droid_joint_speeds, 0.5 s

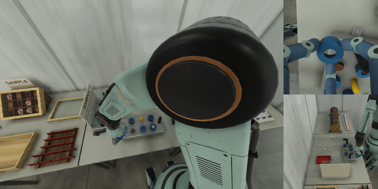R joints -43 17 124 -10 35 75, 273 265 929, -1 -1 -100, 91 -41 0, 35, tips 0 -27 146, 22 12 145, -22 13 146. Torso joints 272. Base. Camera 48 190 1519, 63 -17 -75, -25 -97 0

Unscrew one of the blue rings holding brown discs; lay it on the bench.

[-0.28, 0.47, -0.19, -0.15, -0.24, 0.43, 0.86, 0.000, 0.000, 0.000, 0.000, 0.000, 0.000, 0.000, -0.002, 0.001, 0.000, 0.000, 0.000, 0.000]
